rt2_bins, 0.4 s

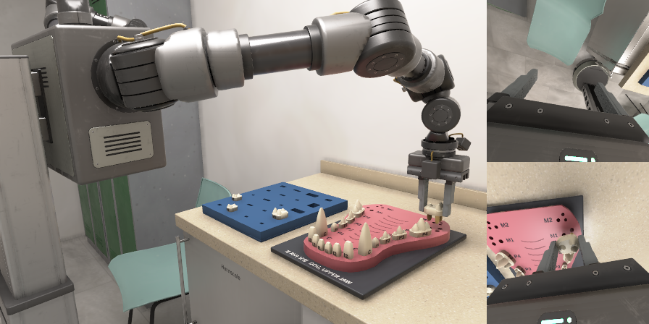R 597 -509 85, 0 0 -100, 4 -100 0, 39. L 414 457 268, 0 0 -100, 0 -100 0, 110. Base. Camera -233 -853 400, 62 75 -23, 76 -65 -5

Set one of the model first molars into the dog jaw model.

0 128 127 122 128 128 129 188 128 128 128 128 128 128 0 128 128 128
